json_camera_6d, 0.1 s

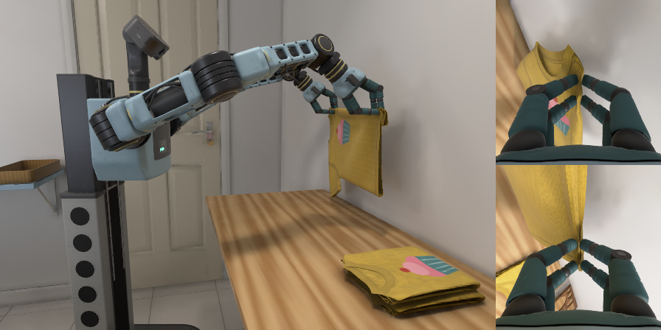R 344 -152 846, 74 66 15, 67 -74 -9, 1, tips 19 -9 128, 19 8 129, -19 10 129, -19 -7 129. L 325 -212 1197, 74 65 16, 67 -74 -9, 0, tips 18 10 129, 19 -7 128, -19 -8 129, -19 9 129. Base. Camera 1140, 0 -99 -17
{"right": {"position": [0.344, -0.152, 0.846], "rotation": [-0.049, -0.168, 0.985, 0.670, -0.736, -0.092], "gripper": 0.001, "thumb": [0.019, -0.009, 0.128], "index": [0.019, 0.008, 0.129], "middle": [-0.019, 0.010, 0.129], "ring": [-0.019, -0.007, 0.129]}, "left": {"position": [0.325, -0.212, 1.197], "rotation": [-0.054, -0.172, 0.984, 0.670, -0.737, -0.092], "gripper": 0.000, "thumb": [0.018, 0.010, 0.129], "index": [0.019, -0.007, 0.128], "middle": [-0.019, -0.008, 0.129], "ring": [-0.019, 0.009, 0.129]}, "base": [0.000, 0.000, 0.000]}

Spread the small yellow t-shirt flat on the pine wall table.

{"right": {"position": [0.356, -0.148, 0.823], "rotation": [-0.031, -0.166, 0.986, 0.671, -0.735, -0.102], "gripper": 0.000, "thumb": [0.018, 0.011, 0.117], "index": [0.019, -0.022, 0.108], "middle": [-0.019, -0.022, 0.108], "ring": [-0.019, 0.022, 0.107]}, "left": {"position": [0.344, -0.207, 1.174], "rotation": [-0.028, -0.172, 0.985, 0.665, -0.739, -0.110], "gripper": 0.000, "thumb": [0.018, -0.011, 0.117], "index": [0.019, 0.023, 0.108], "middle": [-0.019, 0.022, 0.108], "ring": [-0.019, -0.023, 0.108]}, "base": [-0.010, 0.006, 0.013]}
